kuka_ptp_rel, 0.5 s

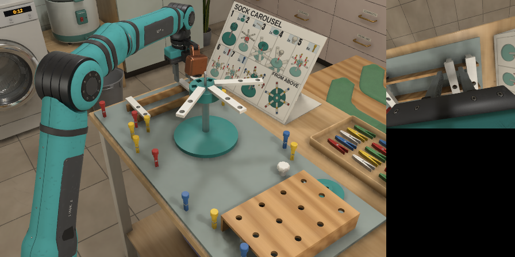R joints -50 22 79 0 79 122, 589 620 71, 0 0 -100, 95 30 0, 37. Camera 297 -625 807, 20 77 -61, 96 -27 -3

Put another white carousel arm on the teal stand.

PTP_REL {A1 -0.01, A2 0.06, A3 0.52, A4 0.02, A5 -0.54, A6 0.00}
